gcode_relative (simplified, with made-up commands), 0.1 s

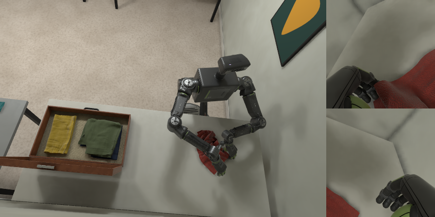R 602 -78 146, 0 -1 -100, 73 69 -1, 44, tips 15 17 124, 21 76 126, 4 76 125, -13 77 122, -28 79 110. L 501 69 21, -1 0 -100, -84 -55 1, 44, tips 15 -17 124, 21 -76 126, 4 -76 126, -13 -77 122, -28 -78 109. Base. Camera 770 -616 1516, -42 15 -90, 13 99 10

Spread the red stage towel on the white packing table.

T1 G91 G1 X0.0 Y0.0 Z0.0 A0.0 B0.0 C0.0 S43.7
T2 G91 G1 X0.1 Y0.0 Z-1.0 A0.0 B0.0 C0.0 S43.2
